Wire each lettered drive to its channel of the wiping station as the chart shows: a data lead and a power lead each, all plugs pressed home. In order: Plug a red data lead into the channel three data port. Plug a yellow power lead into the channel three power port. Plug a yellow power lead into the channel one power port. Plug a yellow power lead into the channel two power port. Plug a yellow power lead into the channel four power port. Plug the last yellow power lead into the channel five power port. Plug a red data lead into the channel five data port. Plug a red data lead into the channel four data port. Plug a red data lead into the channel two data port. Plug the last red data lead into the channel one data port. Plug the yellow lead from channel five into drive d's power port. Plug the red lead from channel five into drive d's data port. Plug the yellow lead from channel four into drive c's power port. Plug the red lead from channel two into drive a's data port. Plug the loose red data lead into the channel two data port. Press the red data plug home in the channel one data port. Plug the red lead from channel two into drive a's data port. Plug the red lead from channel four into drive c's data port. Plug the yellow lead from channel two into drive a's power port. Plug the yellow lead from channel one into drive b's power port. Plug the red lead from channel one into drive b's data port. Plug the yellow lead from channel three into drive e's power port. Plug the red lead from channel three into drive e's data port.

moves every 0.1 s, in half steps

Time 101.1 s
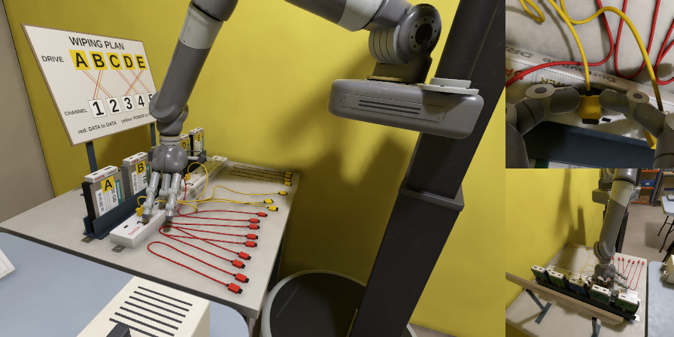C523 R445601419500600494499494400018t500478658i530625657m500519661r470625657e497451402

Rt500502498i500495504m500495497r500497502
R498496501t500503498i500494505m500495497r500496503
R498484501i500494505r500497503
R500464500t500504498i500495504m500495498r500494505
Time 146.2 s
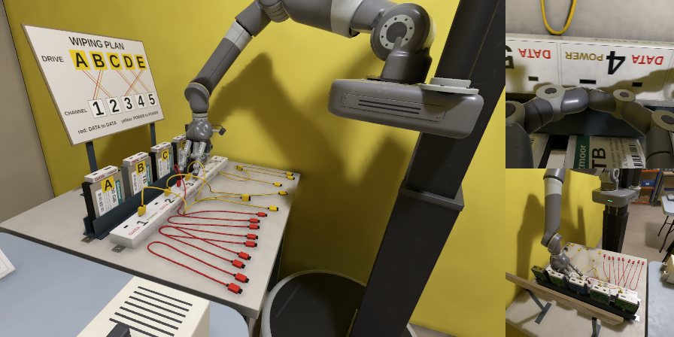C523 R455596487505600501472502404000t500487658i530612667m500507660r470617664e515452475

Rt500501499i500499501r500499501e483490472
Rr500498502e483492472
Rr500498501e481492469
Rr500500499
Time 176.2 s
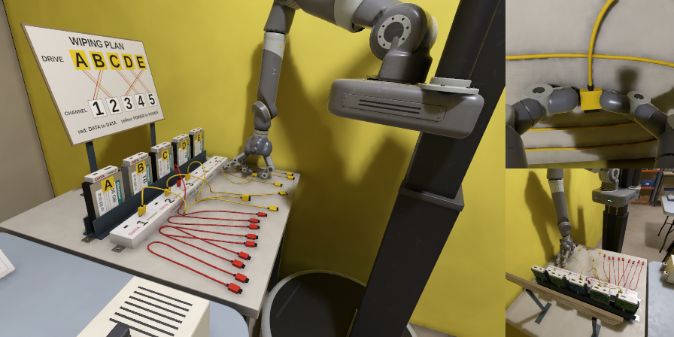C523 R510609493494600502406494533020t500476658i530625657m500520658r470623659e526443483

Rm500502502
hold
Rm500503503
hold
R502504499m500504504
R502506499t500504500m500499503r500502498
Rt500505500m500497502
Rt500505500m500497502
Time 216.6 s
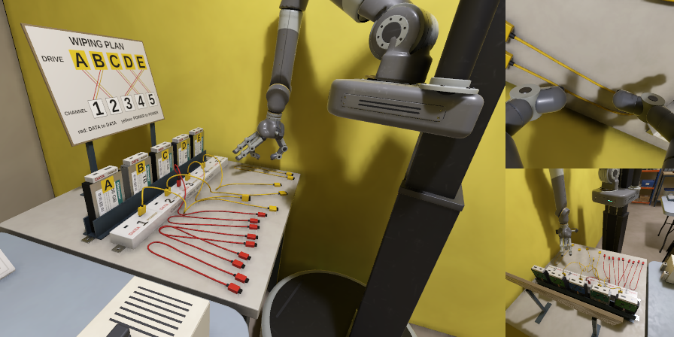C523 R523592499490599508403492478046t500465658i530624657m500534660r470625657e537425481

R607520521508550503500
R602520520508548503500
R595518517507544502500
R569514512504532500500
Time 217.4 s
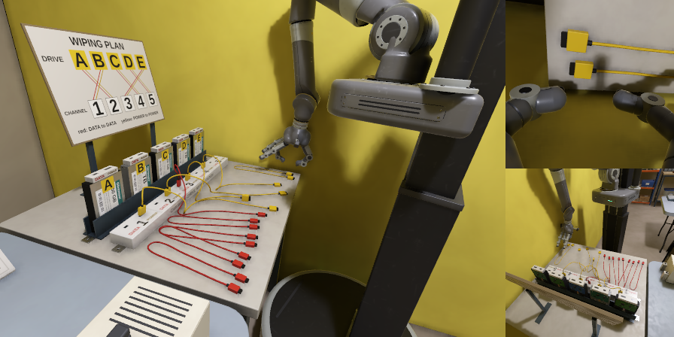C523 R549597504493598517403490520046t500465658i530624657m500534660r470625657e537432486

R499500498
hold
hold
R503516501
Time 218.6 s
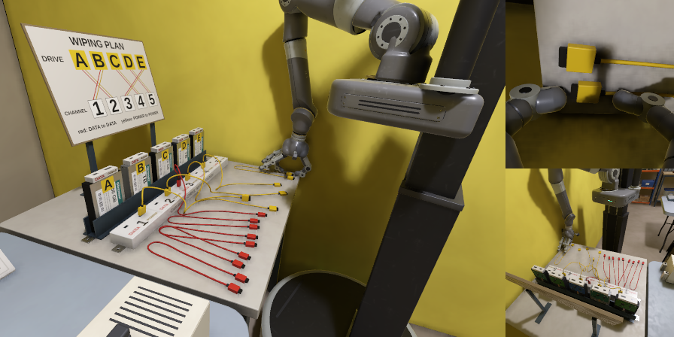C523 R549610505494598518403490522046t500465658i530624657m500534660r470625657e533445490

hold
R500500500
hold
Rt500502500m500495500
Rt500503500
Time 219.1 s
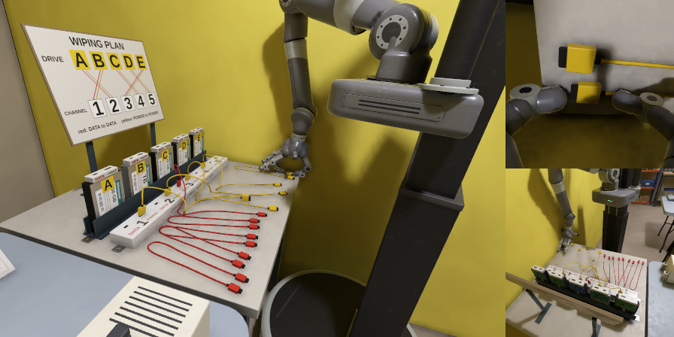C523 R549610505494598517403490521043t500465658i530624657m500531660r470625657e533445490

Rm500495500
Rt500506500m500495500
Rm500495500
Rt500505500m500495500
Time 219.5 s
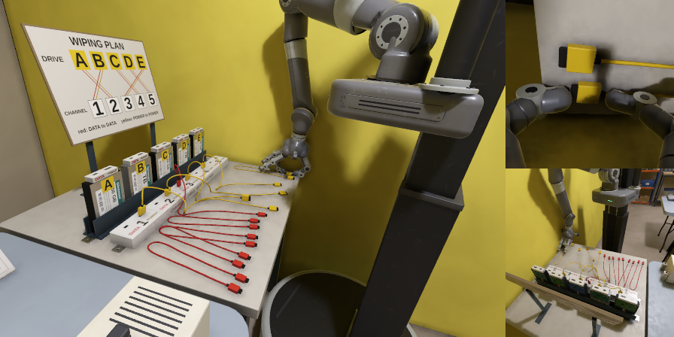C523 R549610505494598517403490521032t500470658i530624657m500525660r470625657e533445490

Rt500504500m500495500
Rt500498500m500494500
hold
Rm500494499
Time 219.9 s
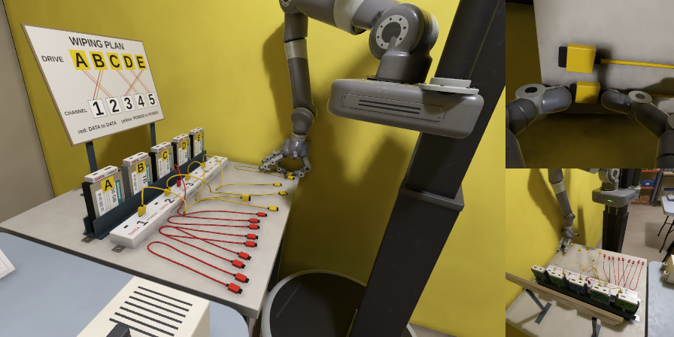C523 R549610505494598518403490521029t500469658i530624657m500521661r470625657e533445490

Rm500494499
Rm500494499
Rm500494499
Rt500504499m500497498
Rt500506498i500498501m500495497r500497503
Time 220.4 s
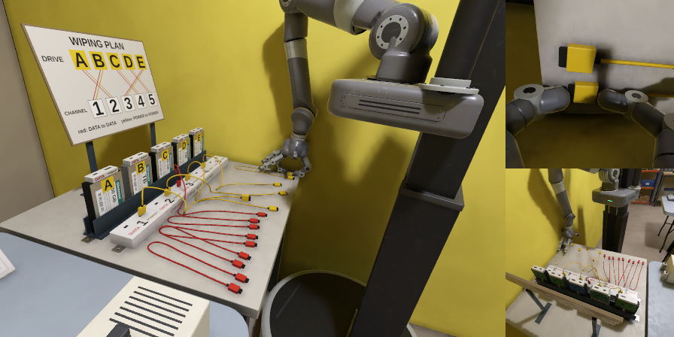C523 R550610505494598517403490521025t500469658i530624658m500517660r470624657e533445490

Rt500507498i500495504m500494497r500495505
Ri500493506m500495498r500493506
Rt500506498i500492506m500494497r500492506
Rt500507498i500492506m500493497r500492506
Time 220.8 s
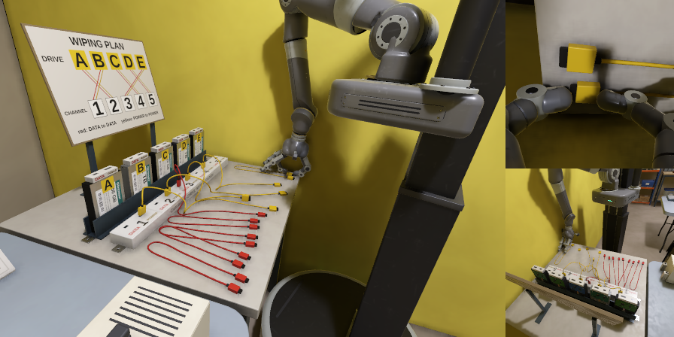C523 R550610505494598517403490521024t500470658i530617663m500517660r470617663e533445490

Rt500508497i500492506m500492496r500492506
Ri500492505r500492505
Ri500492505m500491496r500492505
Ri500492505r500492505
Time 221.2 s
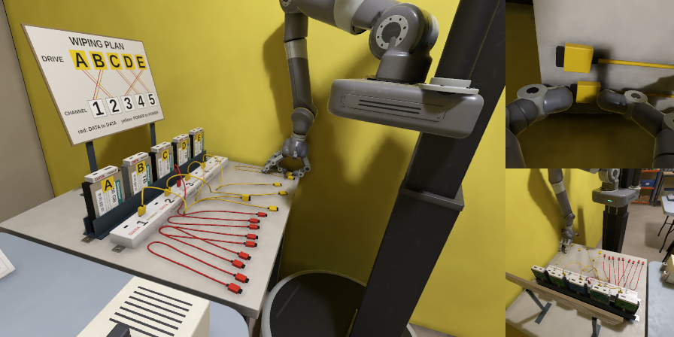C523 R549610505493598517403490521023t500471659i530609669m500517660r470606670e533445490

Ri500492505r500492505
hold
R502500499
R502494499
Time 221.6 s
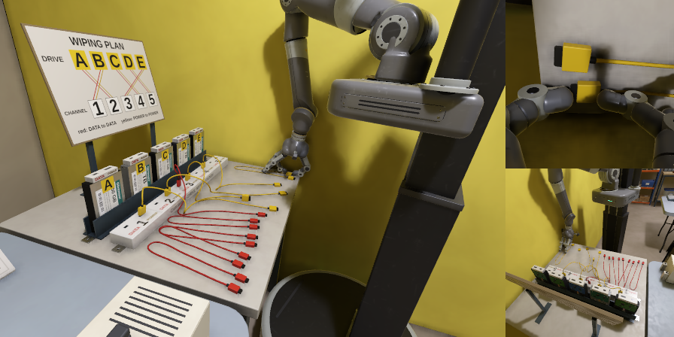C523 R549609505493598517403489521023t500471658i530607670m500518660r470600674e533445490

R503486497
R500478489i500494503r500499500
R495476481
R493484464496502500500i500496502r500498500
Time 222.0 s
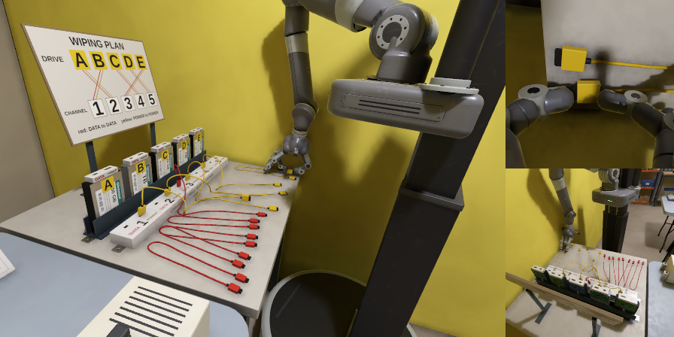C523 R549605502494598517403490522023t500472658i530600674m500517660r470598675e533441488

R491492450494504500500i500496502r500497501
R493498443494504500500
R492500441494504500500
R491502439494504500500
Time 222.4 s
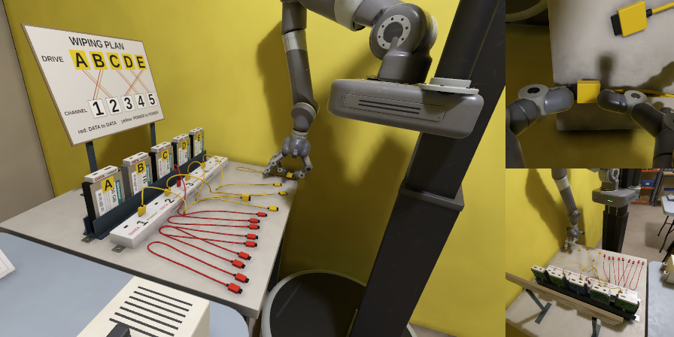C523 R547604489494599512404491525023t500472658i530597676m500517660r470596676e530440485

R491502439494502500500
R491506450496502500500
R496512461496502500500
R495518476
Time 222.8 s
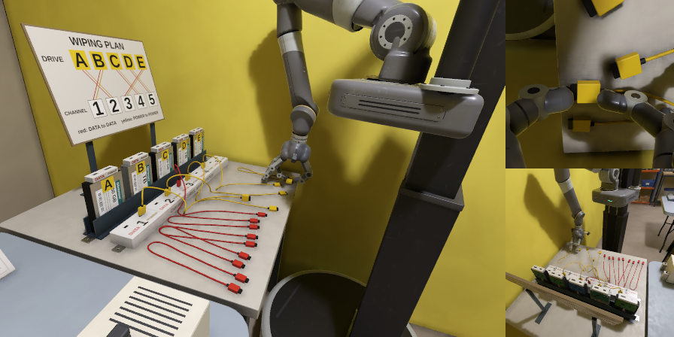C523 R546606478494599509404492527023t500472658i530597676m500517660r470596676e525442481

R498520488
R499516492
R499510496t500505498i500499500m500493497r500499500
R499506498500500500500t500502499i500499500m500497499
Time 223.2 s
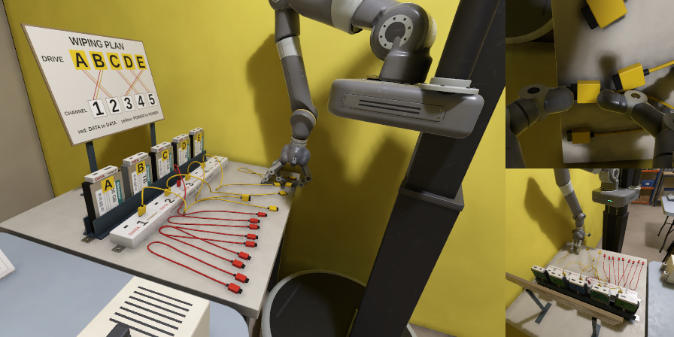C523 R545609477494599509404491527023t500472658i530597676m500517660r470595676e523446482

Rt500499500i500500501m500501500r500501500
Rt500497500i500500501m500502500r500501500
Rt500496500m500504500
Rt500495500i500501499m500505500
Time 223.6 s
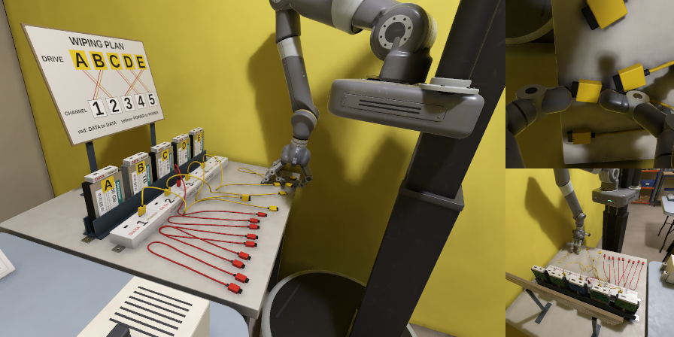C523 R545609477493599509404490528028t500469658i530597676m500520660r470596676e524446482

Rt500491502i500510494m500514500r500514492
Rt500494501i500521486r500519489
Rt500498500i500523484r500519488
Ri500518487r500514490
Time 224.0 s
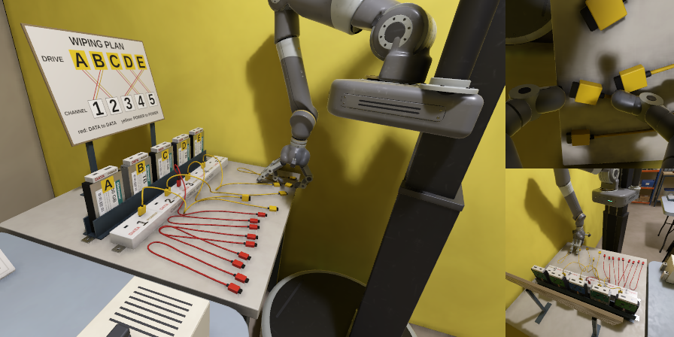C523 R545610477493599509404491527045t500463659i530615665m500532660r470613666e523446482

Rt500501499r500510492
Rr500507494
hold
Rr500502498
hold
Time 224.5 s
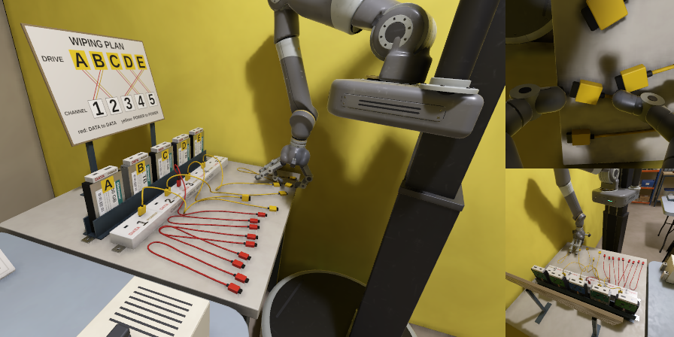C523 R545610477494599509404492527046t500464658i530625657m500533660r470624657e523446482

R500498500
R500488500r500501500
R500478500500504500500t500503500m500495500
R498472501500518500500
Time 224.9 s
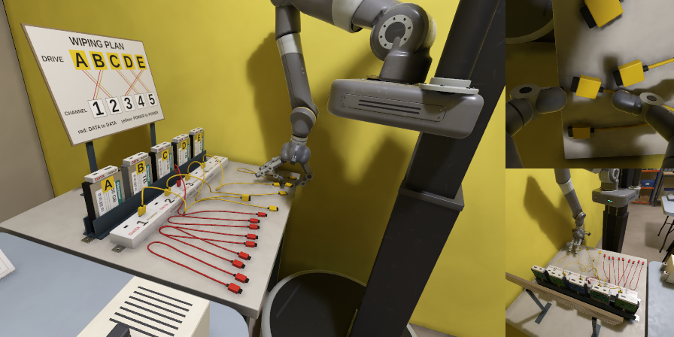C523 R545606477494599509405492530042t500465658i530625657m500531660r470625657e524443481

R498472501498532501500t500503500m500495500
R498480501498550501500t500506500m500496500
R497486503498562501500t500502500m500498499r500499501
R497488503496566501500t500504499i500497503m500495498r500496503
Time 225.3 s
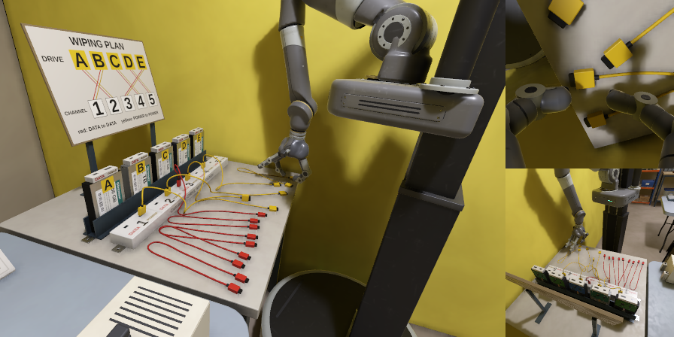C523 R545602477497599510421492561034t500469658i530625657m500527660r470625657e528437482

R498490501496568501500t500499500i500500499m500499500r500500499
R496488501496568501500t500501499i500499500m500497499r500499500
R496488501498568501500t500502500i500502498m500501501r500503498
R496488501499566503500t500502500m500498500r500501500
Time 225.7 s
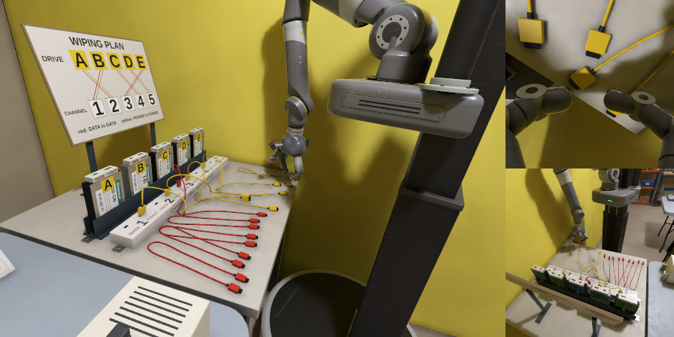C523 R544599478501600508469493595031t500471658i530620661m500525660r470625657e534433484

R497488503499566503500i500503497m500501501r500501499
R499490503499568503500t500501500i500505496
R498490501499566503500r500501499
R498488501500562504500i500503497r500505496
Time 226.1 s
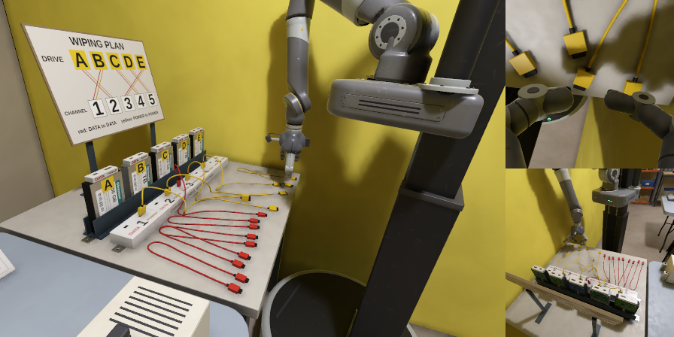C523 R544597478503600507515493599030t500471658i530622660m500525660r470621660e539430486

R498490501500558504500i500504496r500505496
R498494501499544503500r500502498
R498496501500526500500
R500498500500510500500
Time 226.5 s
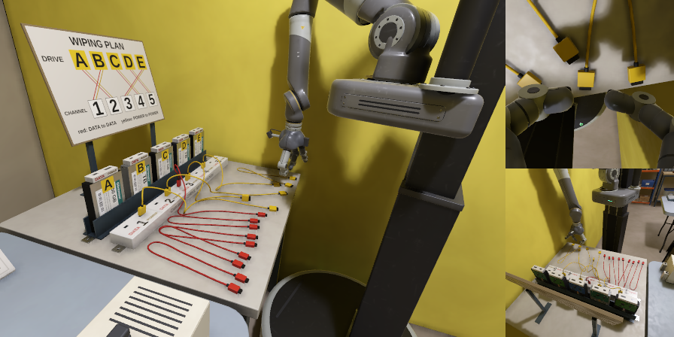C523 R543596478503600506549494587030t500472658i530621660m500525660r470623658e542429487

R500498500500502500500r500502498
hold
hold
R500510500
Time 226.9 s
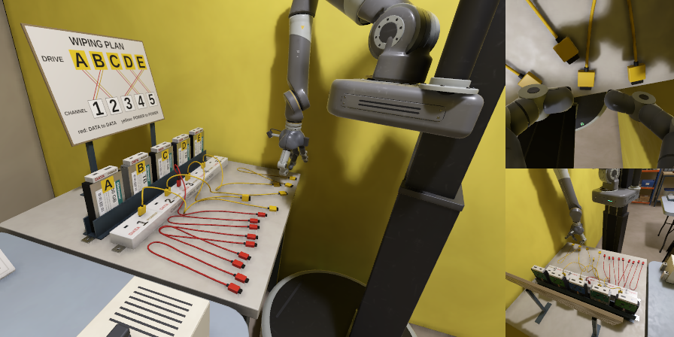C523 R543595478503600505549494587030t500472658i530621660m500525660r470623659e542428487

R501520502
R499536503
R496550501500502500500
R498552501i500505496
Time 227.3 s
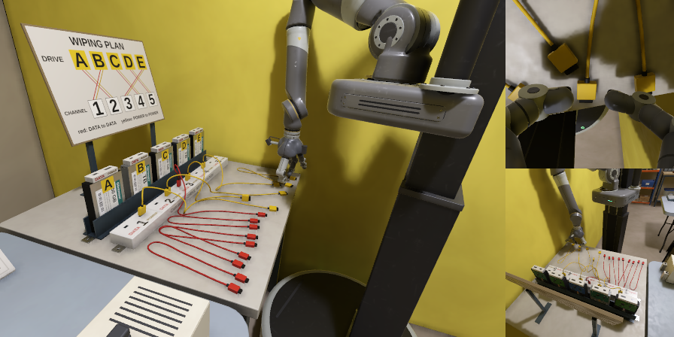C523 R543603478503600505549494587030t500472658i530621660m500525660r470623659e541437492

R500544500
R500530500i500503497
R500520500
R500514500
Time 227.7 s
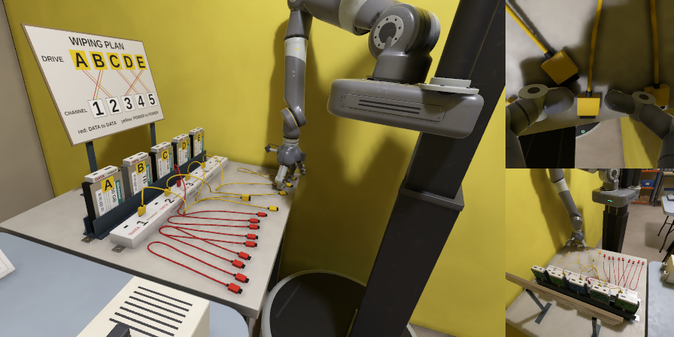C523 R543611478503600505550494587029t500472657i530625657m500525660r470623659e541445495

R501510502
hold
Rt500499503
hold
Rm500501500
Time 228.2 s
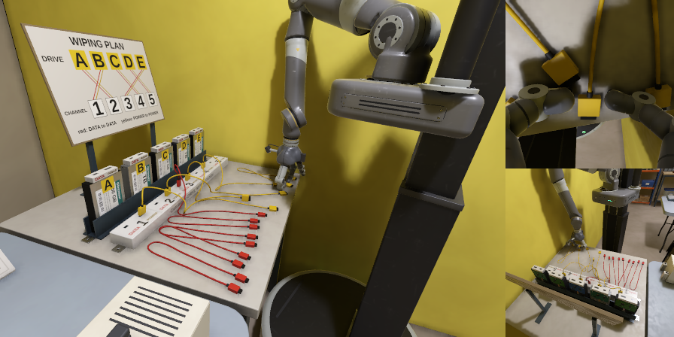C523 R543611478503600505550495587029t500473656i530625656m500525660r470623659e541445496

Rt500499504
R501504504
R501500504
R501496502
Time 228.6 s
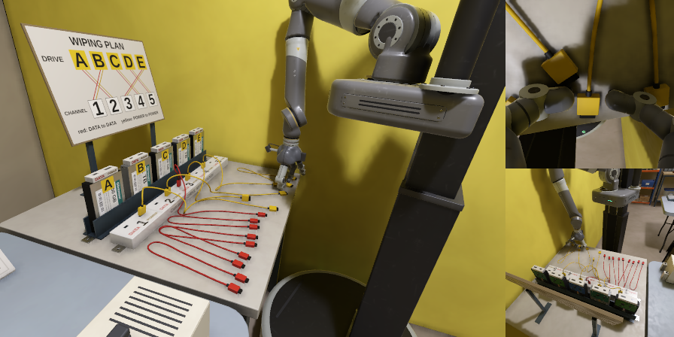C523 R543610478503600505550495587031t500472658i530625656m500526660r470623659e542445496

R501496502
hold
R498498501
hold
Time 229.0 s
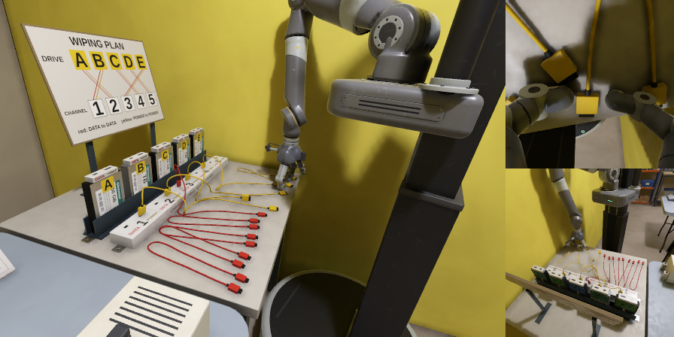C523 R543610479503600505550494587031t500472660i530625656m500526660r470623659e541444495

R500500500t500500499
Rt500501498
Rt500506498m500496500r500502498
Rm500495500
Rm500495500
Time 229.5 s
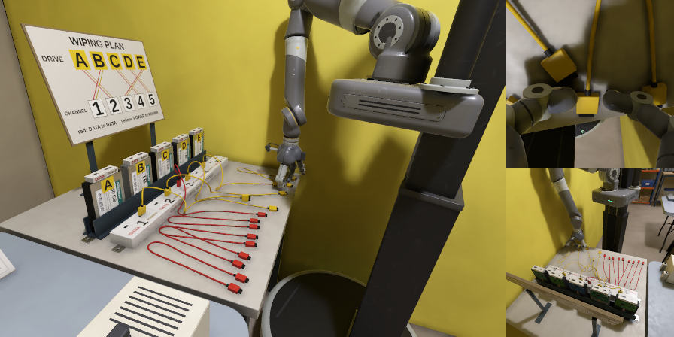C523 R543610479503600505550494587023t500476658i530625656m500522660r470622659e541444495

Rt500503500m500495500
Rt500502500m500495500
Rt500503500m500495500
Rt500500498i500499501m500497498r500502498
Rt500501498i500496504m500496497r500500499
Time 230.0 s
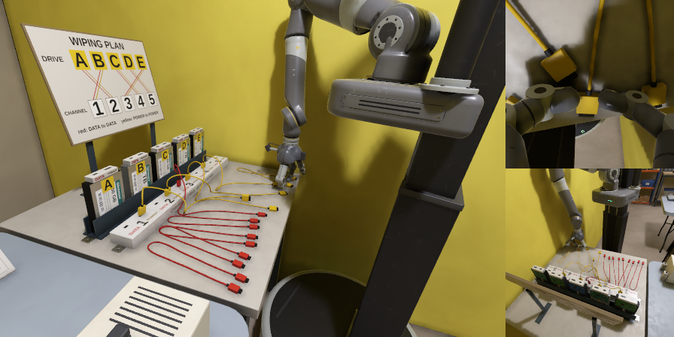C523 R543610479503600505550494587017t500478658i530625657m500518660r470621660e541444495

R500498500t500503498i500494506m500494497r500499500
R500488500r500499500
R500476500t500504499i500498502r500501499
R502456499i500498501m500494498
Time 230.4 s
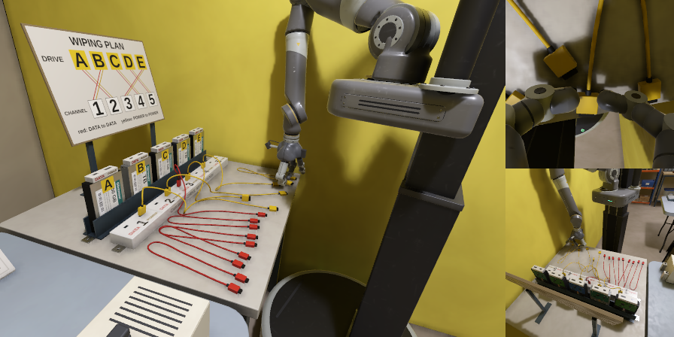C523 R543607479503600505550494587017t500478658i530620661m500518660r470615665e541441494

R500442500t500505498i500498501m500493497r500503498
R500450500i500498502m500492497r500502498
R500468500t500506497i500501499m500491496r500501499
R500486500
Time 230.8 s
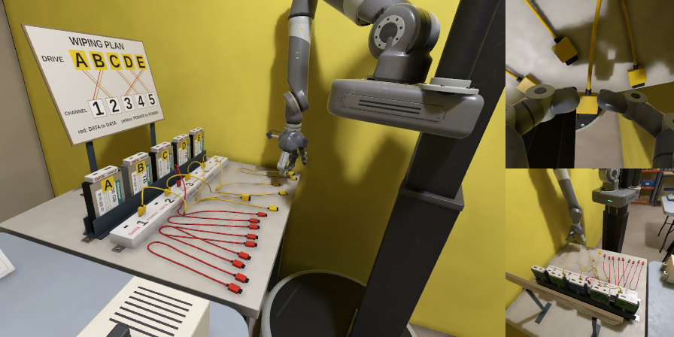C523 R543596479503600506550494587016t500478658i530614666m500517660r470616664e542430488

R500496500t500507497i500502499m500489495r500495503
hold
Rt500508496i500501499m500487494r500494504
R500502500t500509496m500486493r500493504
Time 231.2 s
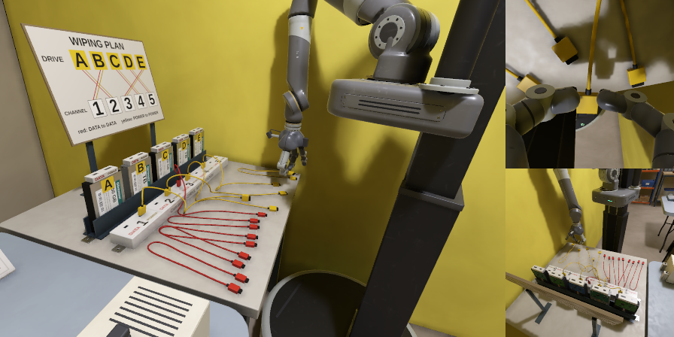C523 R543596479503600505550494587016t500478658i530614666m500517661r470610668e542429487

R500514500t500510495i500497502r500493504
R500528500i500495503m500485492r500494503
R500548500
R500560500t500511494i500494504m500483490r500497502
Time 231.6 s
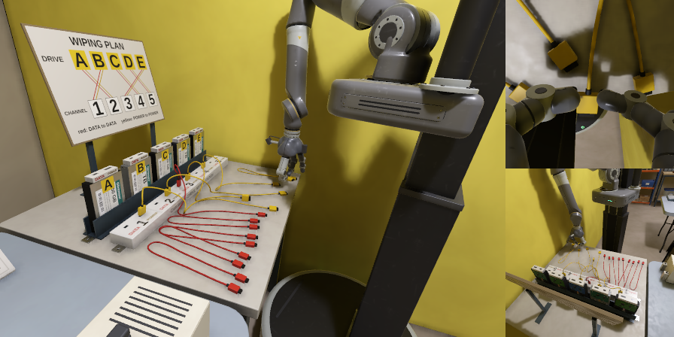C523 R543603479503600505550494587016t500478658i530610669m500517661r470604671e541436491

R500548500i500494504r500497502
R500526500t500509496i500496503m500486493
R500510500t500503499i500501499m500495498r500500499
Rt500499500i500504497m500501500r500502499
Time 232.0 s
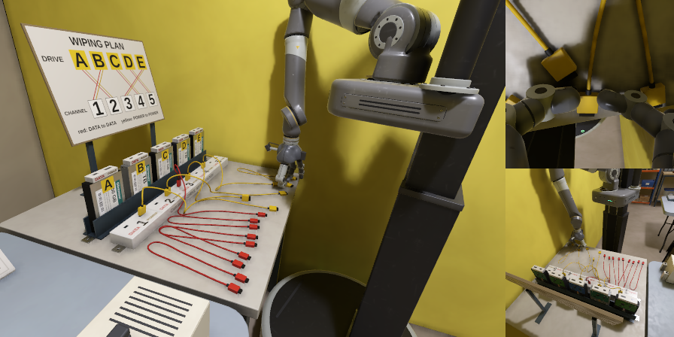C523 R543609479503600505550494587016t500478658i530605672m500517661r470601673e540444495

Rt500497500m500502500
Rt500496500m500504500
Rt500495500m500505500
Rt500497500
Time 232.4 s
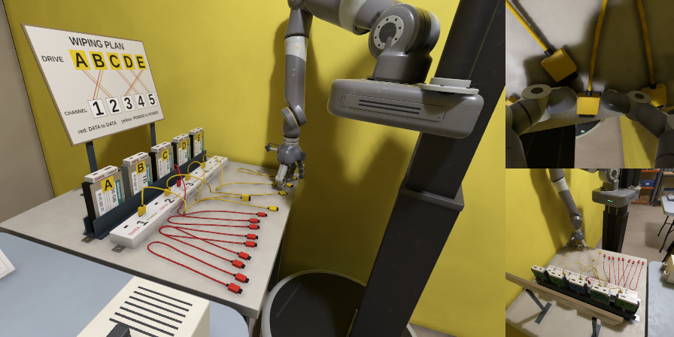C523 R543610479503600505550494587023t500475658i530609669m500521661r470604672e541444495

Rt500499500i500507495r500509494
Rt500501500i500511492r500515490
R502500499i500512491r500515490
R504500499t500506500i500510492m500495500r500514490
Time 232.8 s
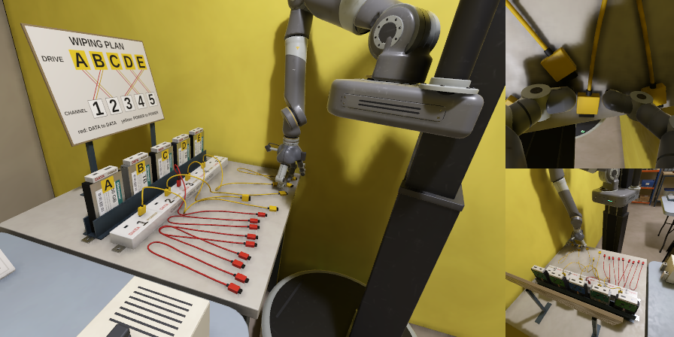C523 R543610479503600505550494587026t500474658i530619662m500523660r470617663e541444495

hold
Rm500495500
Rt500499500m500499500
Rt500501498i500498502m500494497r500498501
Ri500495504r500497503
R500498500t500503498i500494505r500495504
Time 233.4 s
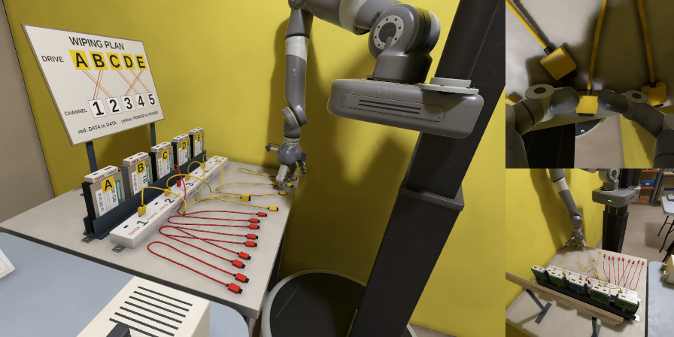C523 R543610479503600505550494587017t500477658i530622659m500518660r470623659e541444495

R500490500t500503499i500495504r500494505
R500476500t500504499i500496503m500495498r500497502
R499454498i500495503m500494498r500502498
R500442500t500505498i500495503m500493497r500504497
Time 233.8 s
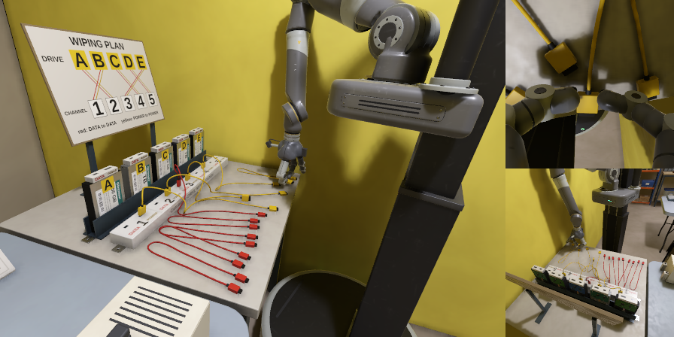C523 R543604478503600505550494587017t500478658i530616664m500518660r470614666e541438492

R502450499i500496503m500492497r500503497
R500468500t500506497i500497503m500491496r500502498
R500486500t500507497i500496503m500490496
Rm500489495r500495504
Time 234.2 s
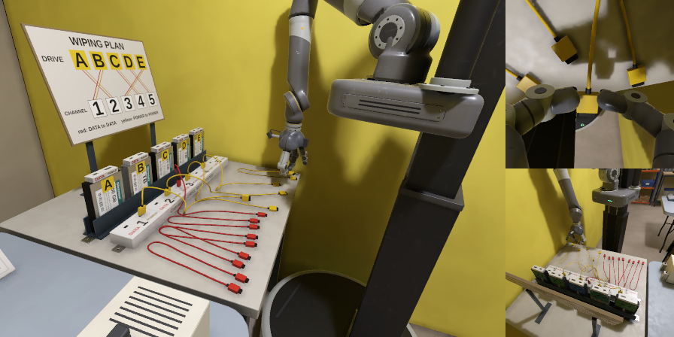C523 R543596479503600506550494587016t500478658i530612667m500517660r470616664e542429488

Rt500508496i500497502r500493505
R500500500i500497502m500487494
R498500501
R493496505500490500500t500509495i500496502m500486492r500497502
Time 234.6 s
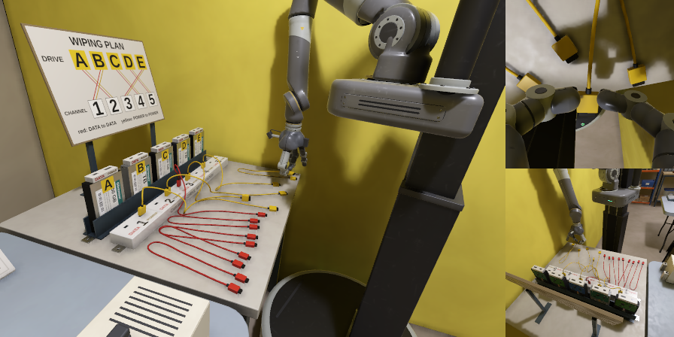C523 R543596478503600505550494587016t500478658i530608670m500517661r470610669e542429487

R484494508500478500500t500510495i500496502m500485492r500496502
R469488514501462502500
R457484521503444501500t500511495i500497502m500484491r500496502
R450482526503436501500t500511494i500496502m500483490r500495503
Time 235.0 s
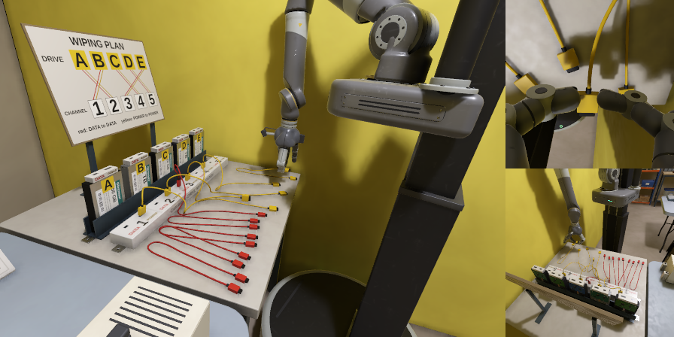C523 R537594482501600507522493597016t500478658i530603672m500518661r470605671e538426482

R447480525502432499500t500512494i500496502m500482490r500494503
R446480527503432501500t500512493i500496502m500481489r500495503
R448480527501432502500i500497502r500496502
R448480527501432502500i500496502m500480488r500496502
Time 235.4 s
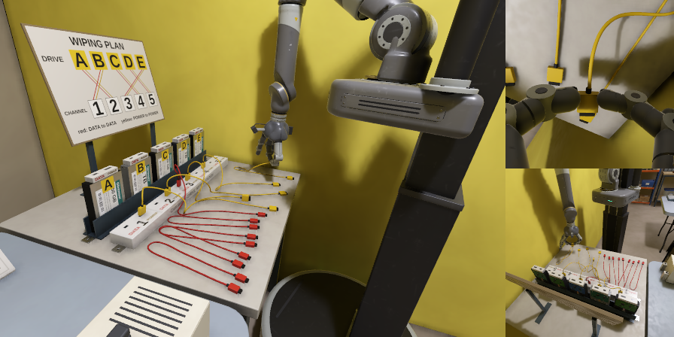C523 R526590487497600507476492597016t500478658i530599674m500518661r470600674e534422476

R446480527501432502500
R446482527501432502500
R448482527499432503500
R448484527499432503500
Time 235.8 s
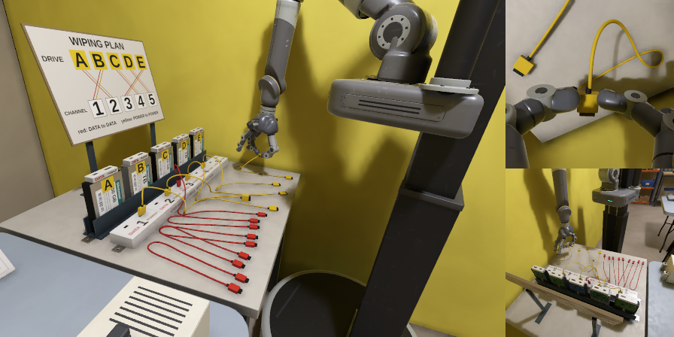C523 R514586493492600505429491570016t500478658i530596676m500517661r470596676e537420476

R447486529499432503500t500513493i500499501r500498501
R446490527499432503500
R446494527499432503500
R446500527499432503500
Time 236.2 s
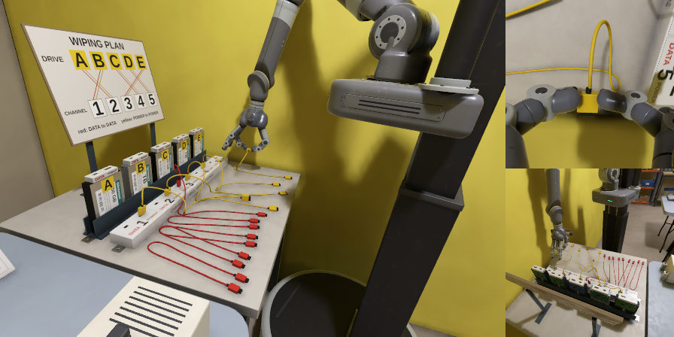C523 R502583499490599499403490524016t500478659i530596676m500518661r470595676e542423483

R447502529499432503500
R446504527497432503500e515542539
R446504527497432503500
R446504527499432503500
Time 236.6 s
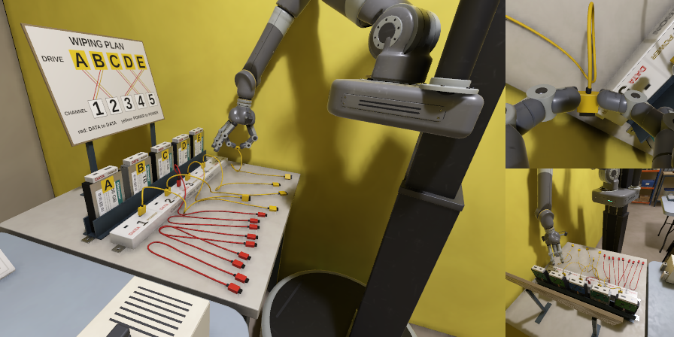C523 R490583505491599492405489471016t500478659i530595677m500517661r470595677e545432491

R446506527499432503500
R444506526498432501500
R444506526498432501500
R444504526498432501500
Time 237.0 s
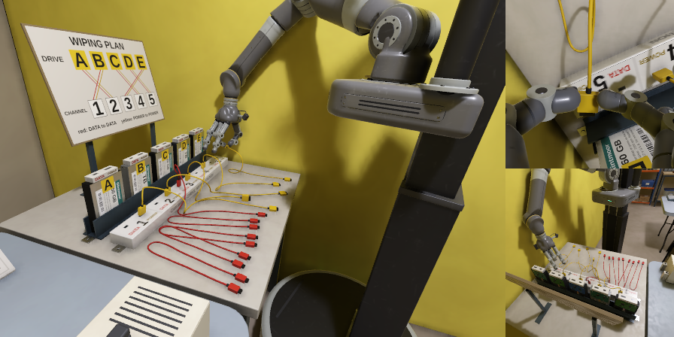C523 R476585512497599486439487422016t500478659i530595677m500517661r470595677e543445496

R449506524497434499500
R470512516495440493500
R495518504492450484500
R532526488488466470500
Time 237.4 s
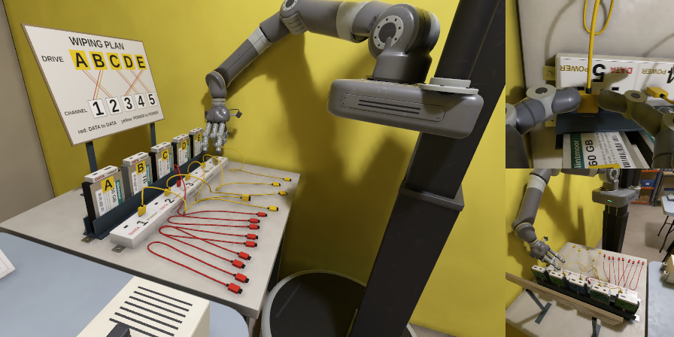C523 R470587515507598483475485404016t500478659i530595677m500517661r470595677e534459495

R559536475486478458500
R563544473487486460500
R551548478490490468500
R525544488495494481500
